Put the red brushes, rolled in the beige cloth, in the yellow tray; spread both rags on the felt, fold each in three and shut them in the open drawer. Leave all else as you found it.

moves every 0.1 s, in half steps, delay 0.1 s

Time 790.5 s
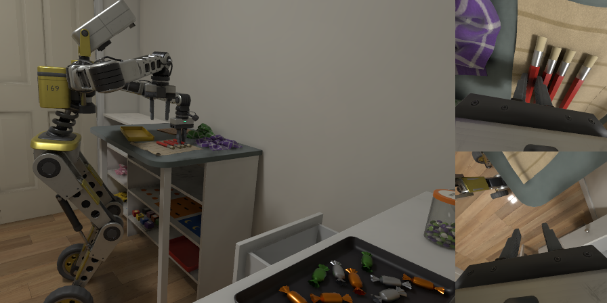C513 R441541551500600500595500530044e416502485 L451581634500600500427500431017e400521684

L491500494
L492500492
L492500492
L493500492
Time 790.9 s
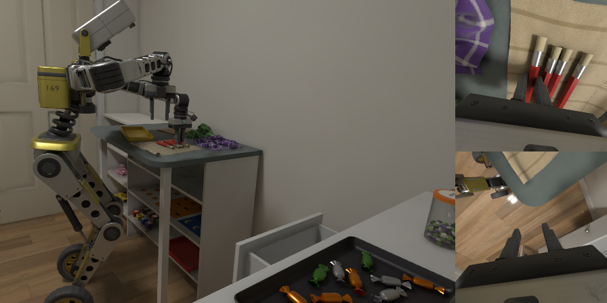C513 R441541551500600500595500530044e416502485 L449581633500600500427500431017e399522685

L493500492
L492500492
L492500492
L491500494
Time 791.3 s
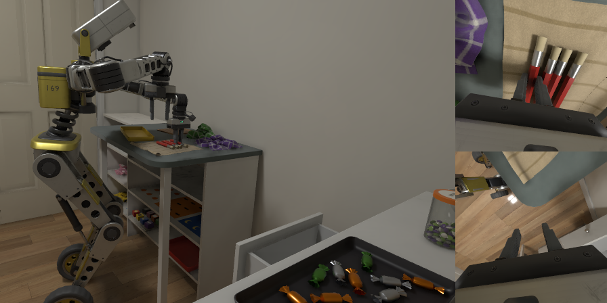C513 R441541551500600500595500530044e416502485 L447581631500600500427500431017e399522684

L493500492
L493498494
L495482495
L500466500
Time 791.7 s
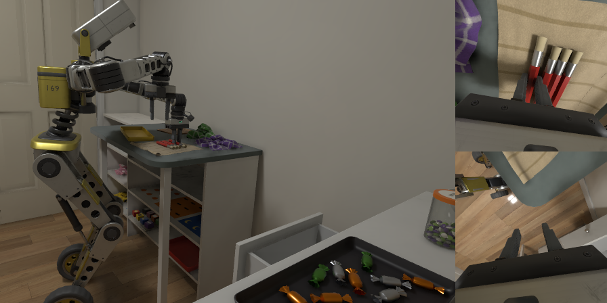C513 R441541551500600500595500530044e416502485 L446581630500600500427500431017e399522684

L502458502
L502460502
L502474500
hold
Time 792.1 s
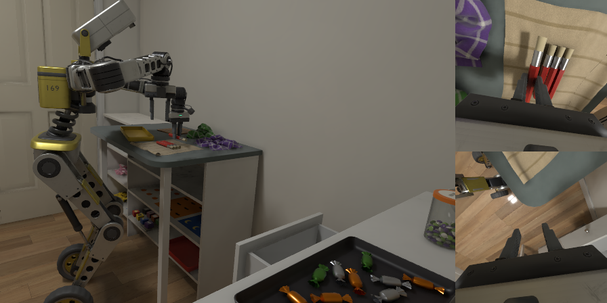C513 R441541551500600500595500530044e416502485 L446573630500600500427500431017e400519685

hold
L468500479
L441502460
L454514467
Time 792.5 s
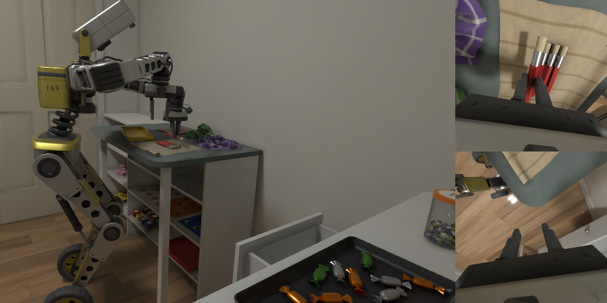C513 R441541551500600500595500530044e416502485 L442573627500600500427500431017e400518685

L484526488
L498522498e500504498
L502512500
L500504500
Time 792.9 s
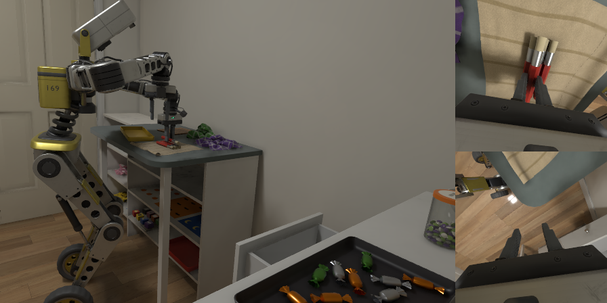C513 R441541551500600500595500530044e416502485 L438577624500600500427500431017e399521685

L500504500
hold
hold
hold
L500500500500500498510
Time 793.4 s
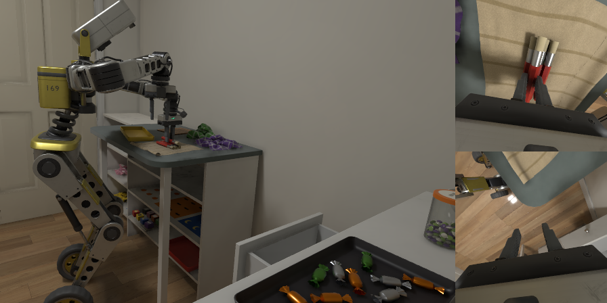C513 R441541551500600500595500530044e416502485 L438577624500600500427500431017e399521685

L500500500500500498503
hold
hold
L500500500500500500506
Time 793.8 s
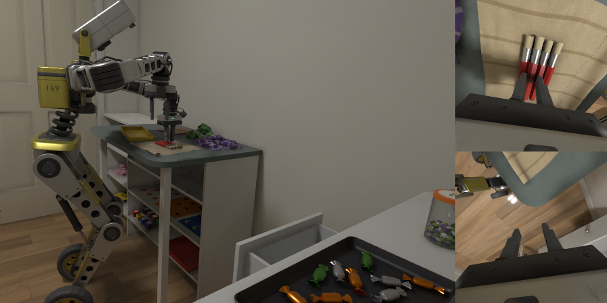C513 R441541551500600500595500530044e416502485 L438577624501600500427501431020e399521685

hold
hold
hold
L500492500
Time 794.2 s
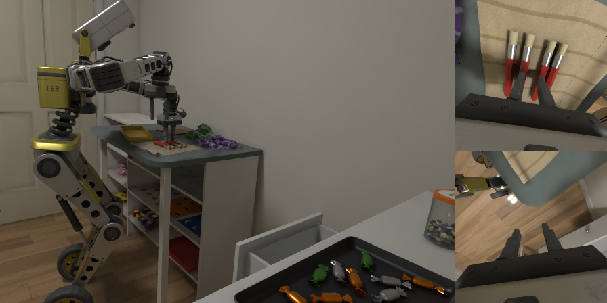C513 R441541551500600500595500530044e416502485 L438577624501600500427501431026e399521685

L500478502
L500468502500500500503
L500464500
L496462509500494500508
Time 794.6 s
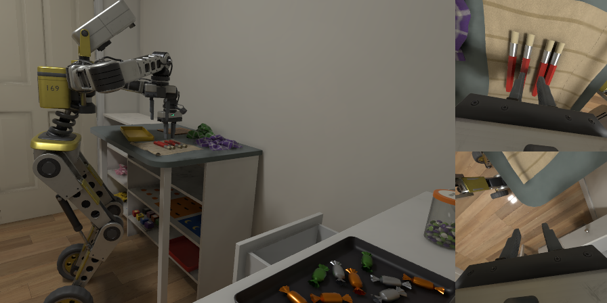C513 R441541551500600500595500530044e416502485 L438572624501600500427501431026e400519685

L492456527500484500500
L489454543500476500513
L488454546500474500500
L486454544500474500505
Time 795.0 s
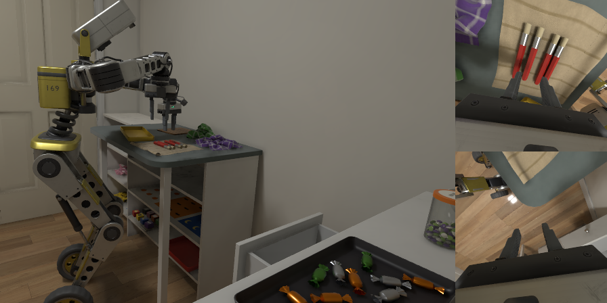C513 R441541551500600500595500530044e416502485 L436563631501600500437501423039e398515690

L486454544500474500500
L488464534500480502500
L496482518500490502500
hold
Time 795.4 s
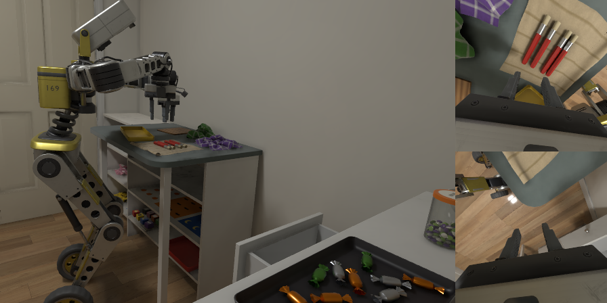C513 R440541551500600500595500530044e416502485 L433555639500600500450500413044e393511697

hold
hold
R515512532500504500500 L500504508500496500500
R531522564500506500497 L500508516500490500497
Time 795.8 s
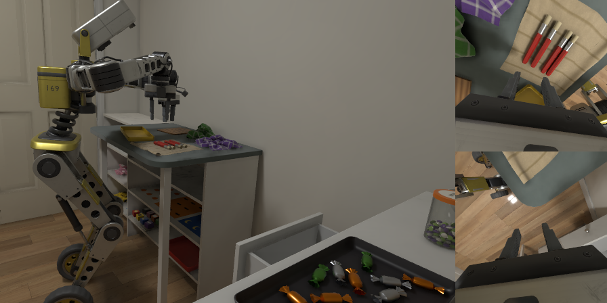C513 R441541551500600500596500529044e416502485 L434554639500600500450500413044e393511697

R540528580500508500500 L502510521500488500500
R538526580500508500497 L502510521500488500500
R536526578500508500500 L502508519500488500500
R538526580500508498500 L502508521500488500500
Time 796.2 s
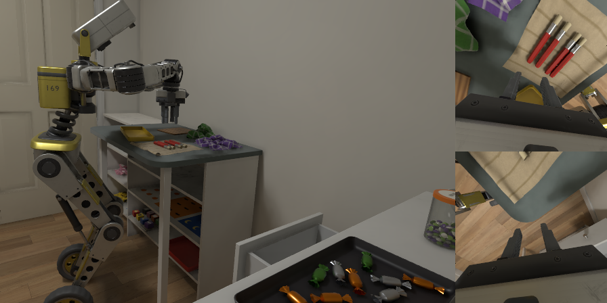C513 R449546568499600500597501524039e428503498 L434556643500600500458500409041e391512699

R538528580500508498500 L502508521500488500500e489496512
R538528578500508498497 L502508519500488500496
R538526578502510498500e533504575 L504508519500488500500
R538526578502510500500e528504576 L502508521500488500500
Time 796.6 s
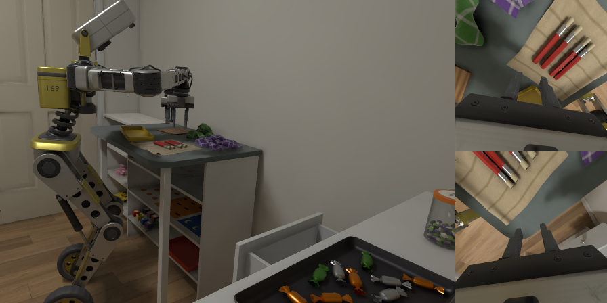C513 R457552585500600500598500518036e438505514 L434558647500600500466500406037e388512702

R538526578500508500500e524506579 L502508521500488500500
R538528578500508498497e519512582 L502508519500488500497
R538526578500508498500e514510583 L502508519500488500500
R537528576500508498500e508510577 L502514521500488500500
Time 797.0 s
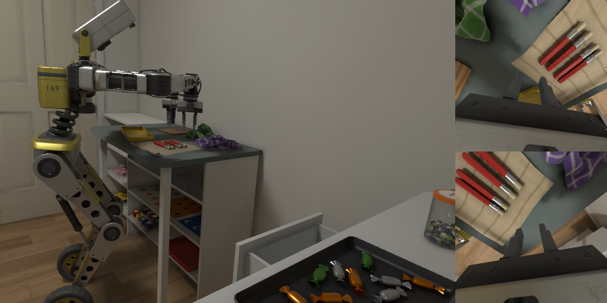C513 R465558602500600500599500511033e443507531 L435560651500600500475500403034e386513704

R531548562500508498500e503520568 L501538523500484500500
R528566549502506500500e500530557 L503562523500482500500
R527576543502506500500 L503574523500480500500
R524570540500506498500 L503570523500480500500
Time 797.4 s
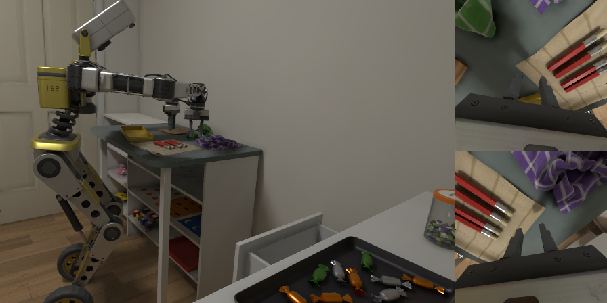C513 R471569614499600500600501506033e444511546 L435569656500600500487500401034e383516706

R513544525500504498500 L501544515500488500500
R505516507 L499516506
L500500500
hold
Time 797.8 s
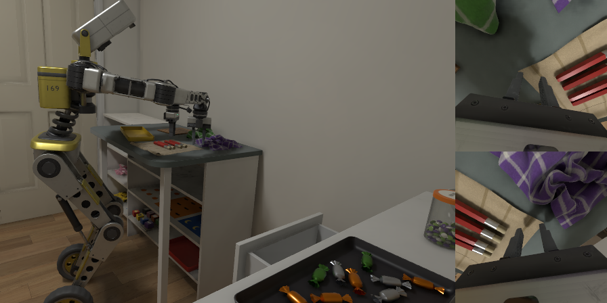C513 R474577619500600500600500504033e443516554 L435577659500600500494500400034e381521707

R500500502 L500502500
R500508500 L500508498
R500518500 L500518498
R502524500 L500524500500498500500
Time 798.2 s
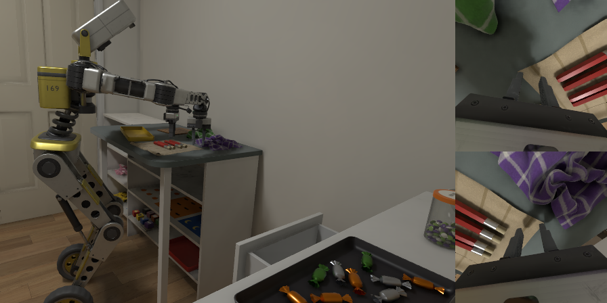C513 R474578619500600500600500504033e443516554 L435578659500600500494500400034e381521706

R502522502 L500522500
R500514500 L500512500
hold
hold
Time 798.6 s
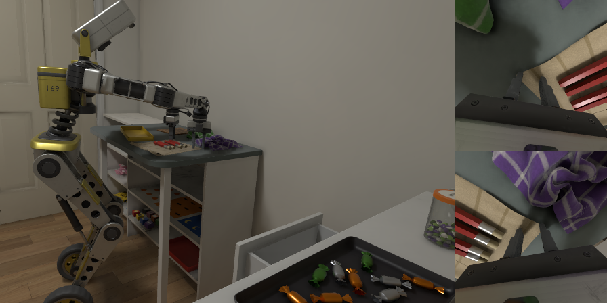C513 R474582619500600500600500504033e443518554 L435582659500600500495500400034e381523706

hold
R500500500 L500502500
R500502500 L500504500
R500504500 L500506500
R500504500 L500508500
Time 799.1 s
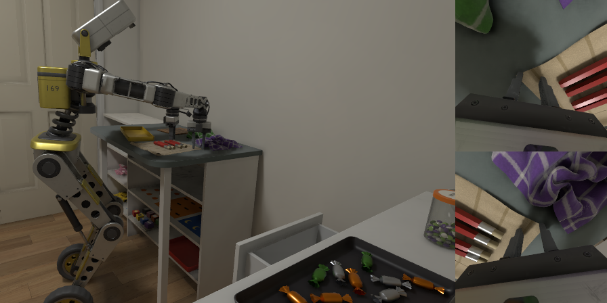C513 R474582619500600500600500504033e443518554 L435582659500600500495500400034e381523706

R500504500 L500508500
R500504500 L500510500
R500504500
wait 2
R500506500500500500492 L500510498500500500492
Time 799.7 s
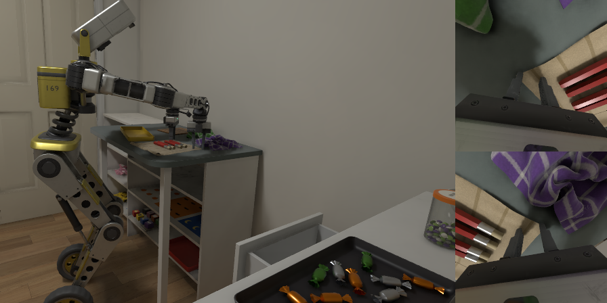C513 R474583619500600500600500504033e443519554 L435583659500600500495500400034e381523706

R498506500
R496506499500502502492 L499508496500500500492
R496508499 L499508496
R496508499500500500493 L499508496500500502493
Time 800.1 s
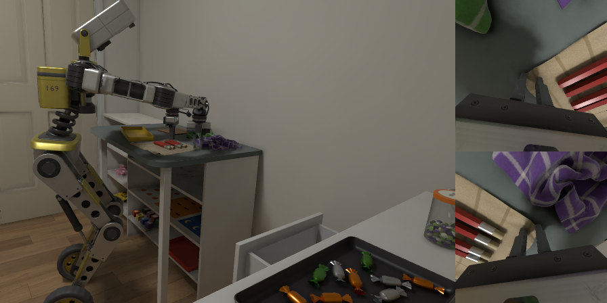C513 R473583619500600500600500503019e443519554 L435583658501600500495500400019e381523706

R494508499 L499506494
R494508499498500500496 L499506494500500500495
R492508500498500502500 L499506494
R492508500500500502495 L499508494500500500495
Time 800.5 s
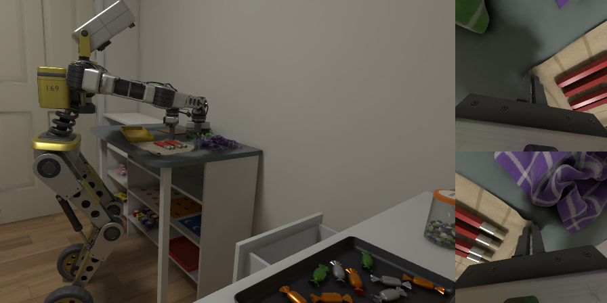C513 R473583619501600500600499503006e443519553 L436583657501600501495501400005e382523705

L498508491
R494508499
hold
hold
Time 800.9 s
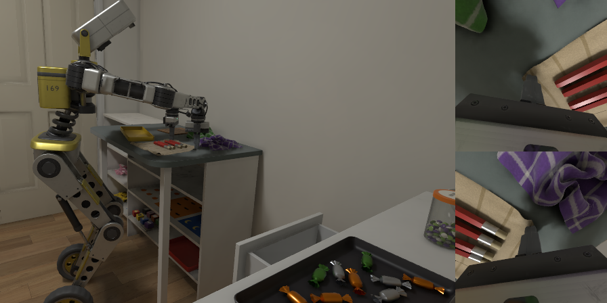C513 R472583619501600500600499503000e443519553 L435583657501600501495501400000e382524705

hold
R498496500 L499494496497502503500
R498484500500500502508 L499484496495500503510
R500476500500512502500 L502476498498488502508
R500476500500524502507 L502478500500476500500
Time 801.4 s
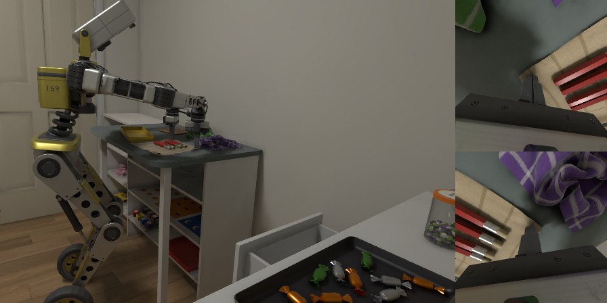C513 R472581619500600500600500503005e443518553 L435581656499600499495499400010e382523705

R502480500500530500500 L502480500500470500504
R502482500498532500506 L502482498500468500512
R502482500498532500500 L502482498500468500500
R502482500500532500506 L502482498500470500506
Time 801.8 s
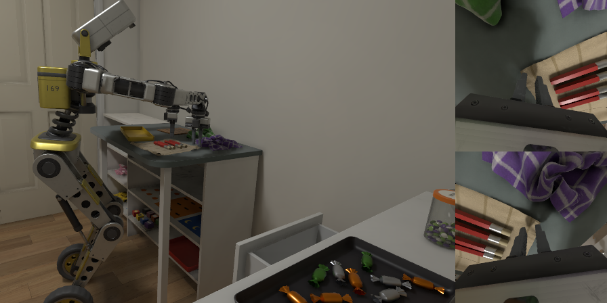C513 R472577619500600499598500483018e443517553 L436577656499600499515499401018e383522705

R502482500500530500500 L502482500500470500500
R500482500500530500506 L502482498500470500506
R500482502500532500500 L502482498500470500500
R502482500500532500506e502488502 L502482498500468502506
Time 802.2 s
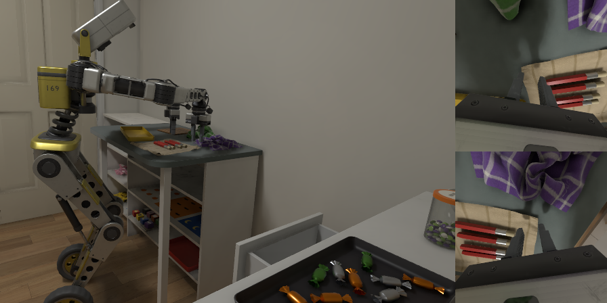C513 R472573619500600499592500461030e443515553 L436573656500600499537499407030e383521705

R502482500500532500500e502482500 L502482500500468502500
R502482500500530500506e502490502 L502482500500470500506
R502482500500530500500e500496500 L502482500500470500500
R502484500500530500500e500494500 L502482498500472500500
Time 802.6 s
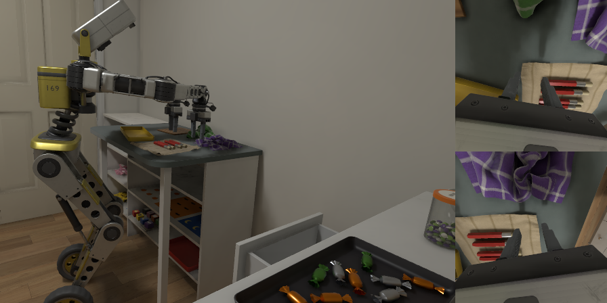C513 R472569619500600500580500440042e444513553 L437569656499600499557500418042e384520705

R502490500500518500500e500494500 L502490498500482500500
R500496500500506500500
hold
hold
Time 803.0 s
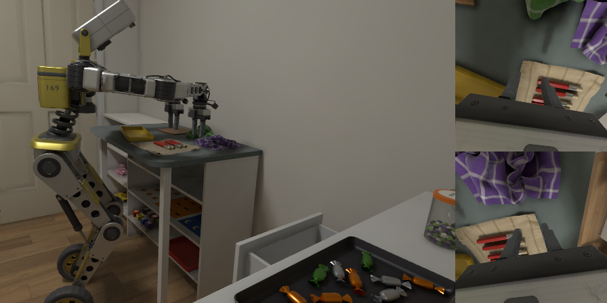C513 R473566619500600500571500430042e444512553 L437566656499600499568499427042e384519704

L504524501502500500500
L508548500502498500503
L511558498502498498500
L510556500502498498500
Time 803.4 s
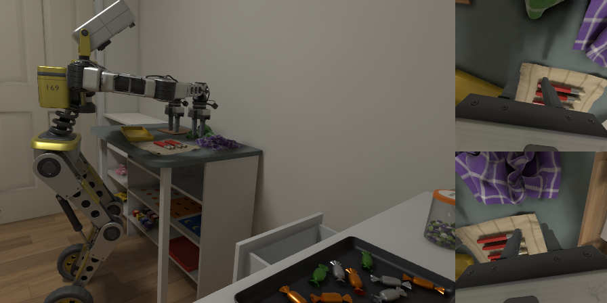C513 R473566619500600500571500430042e444512553 L438570656499600500568500427044e384521704

L506546499e501516494
L502536500e500508498
L500518500
L500506500
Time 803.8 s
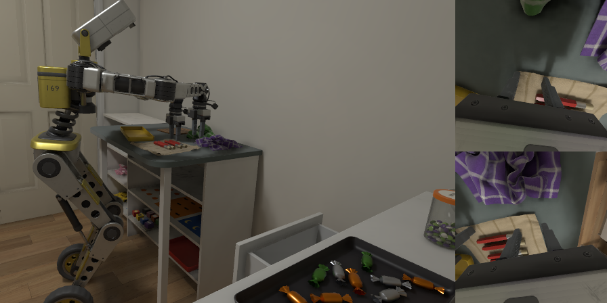C513 R473567619500600500571500430042e444512553 L439581656500600501569501428045e385525702

hold
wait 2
L500502500
L500506500
L500508500
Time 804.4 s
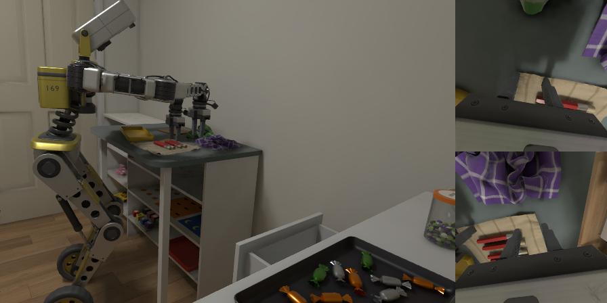C513 R473566619500600500571500430042e444512553 L439582656500600501569501428045e385525702

L500508500500500500497
hold
hold
hold
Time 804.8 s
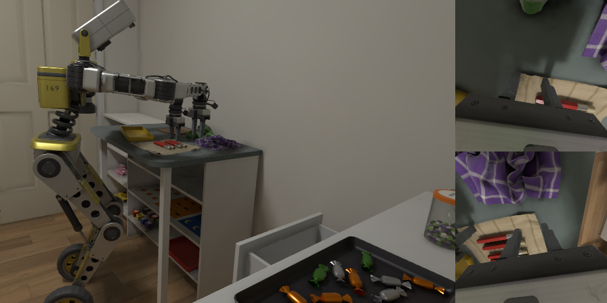C513 R472566619500600500571500430042e444512553 L439583655500600500569500428042e385525702

hold
hold
L500508502500500502503
L500508502500500500490
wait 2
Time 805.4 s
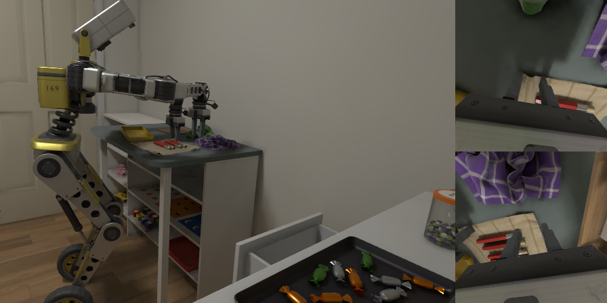C513 R472566619500600500571500430042e444512553 L439583656500600500569500427033e384525702

hold
L498508500500500502490
hold
L498508502500500500497
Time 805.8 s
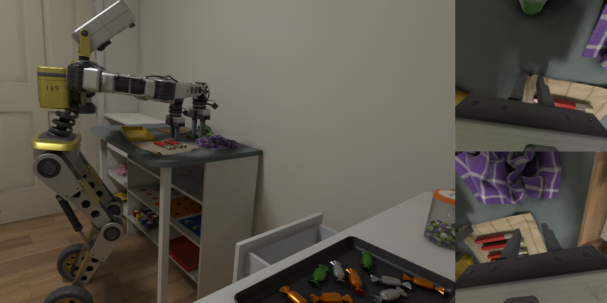C513 R472566619500600500571500430042e444512553 L439583655500600500569500427023e385525702

hold
L498506502502498502490
hold
L500508500500500500495
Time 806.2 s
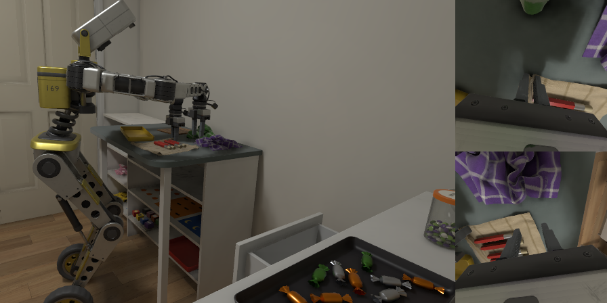C513 R473566619500600500571500430042e444512553 L439583656500600500569500428011e385525702

L500508500500500500495
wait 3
L500506500
hold
L500508500
hold
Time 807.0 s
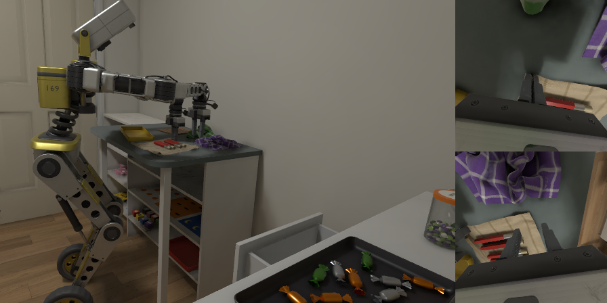C513 R473566619500600500571500430042e444512553 L439583656500600500569500428003e385525702

hold
hold
hold
hold
L500506500
hold
L500508500
hold
hold
hold
hold
hold
hold
L500506500
hold
L500508500
hold
hold
hold
hold
hold
hold
hold
hold
L500506500
hold
L500508500
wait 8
L500506500
hold
L500508500
hold
hold
hold
hold
hold
R495522513 L500504500493500494500
R488542528 L500500500484500488500
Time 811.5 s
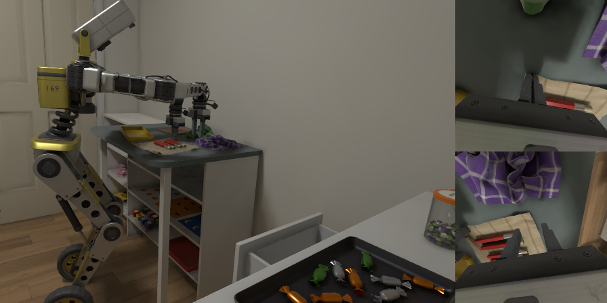C513 R472566619500600500571500430042e444512553 L439583656500600500569500428003e385525702

R484552535500498500500 L500498500481500484500
R489548532 L500496500481500484500
R491540521 L500496500483500486500
R496528507 L500498500484500488500
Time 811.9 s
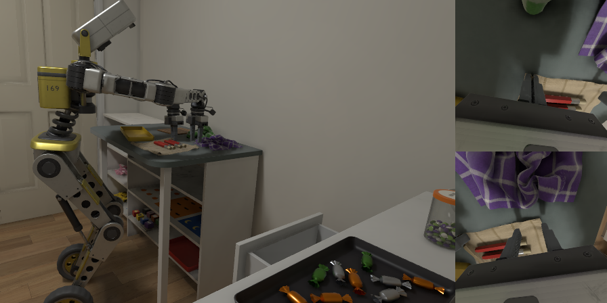C513 R470576625499600500572500430042e442517559 L439582656510599489569485429003e378527707

R500524500 L500500500484500488500
R500522500 L500498500486500489500
R500514500 L500500500492500492500
hold
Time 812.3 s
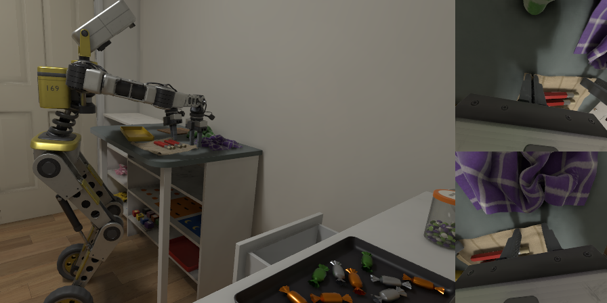C513 R469582626500600500572500430042e441520560 L439582656519596478567471431003e371528711

hold
hold
hold
R500502500
R500506500
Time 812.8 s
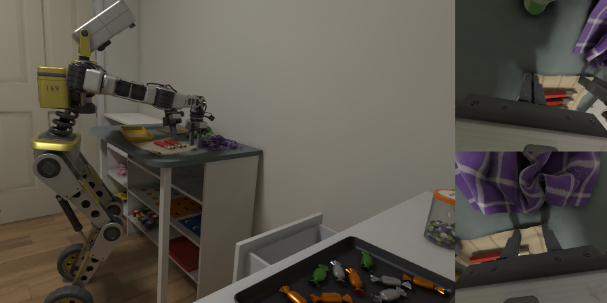C513 R469582626500600500572500430042e441520560 L439581656520595476566469432003e370529711

R500508500
R500508500
hold
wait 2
L511498486
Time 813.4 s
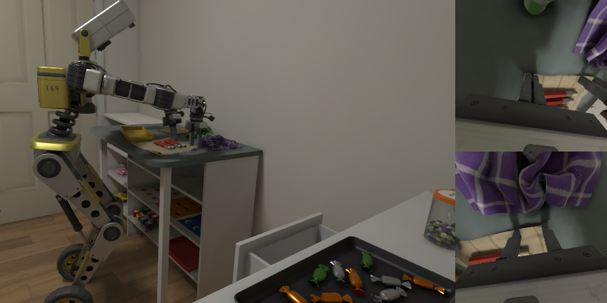C513 R469583626500600500572500430042e441521560 L439581656520595477566469432003e370529711

L522496476
L518496482
hold
hold
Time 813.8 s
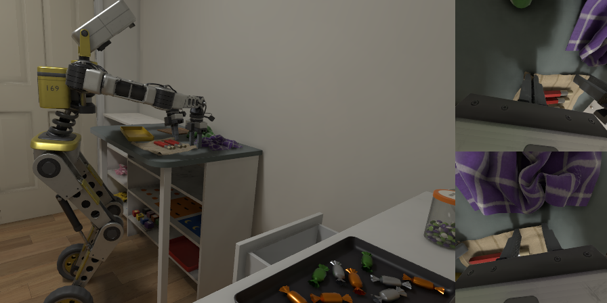C513 R469583626500600500572500430042e441521560 L442581652520595477566469432003e374529709

L502500500498502500500
hold
hold
hold
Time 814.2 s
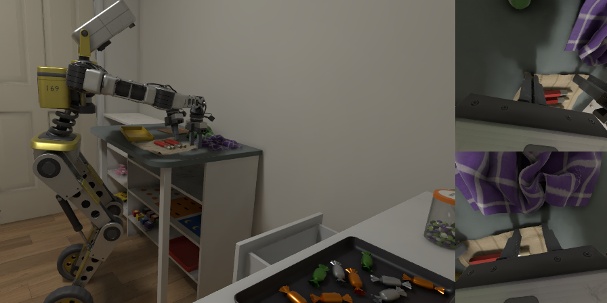C513 R469583626500600500572500430042e441521560 L442581652520595476566469431003e374529709

R500508500500500500490
hold
R500506500500500500490
hold
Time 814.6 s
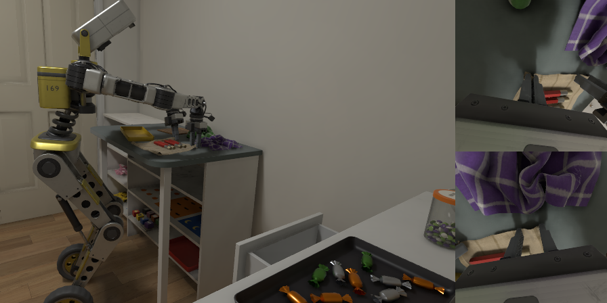C513 R469583626500600500572500430023e441521560 L442581652520595476566469431003e374529709

R500508500500500500497
hold
R500506500500500500490
hold
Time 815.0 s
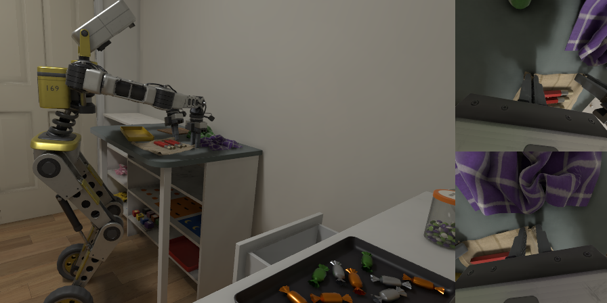C513 R469583626500600500572500430011e441521560 L442581652520595476566469431003e374529709

R500508500500500500495
R500508500500500500495
R500506500500500500495
hold
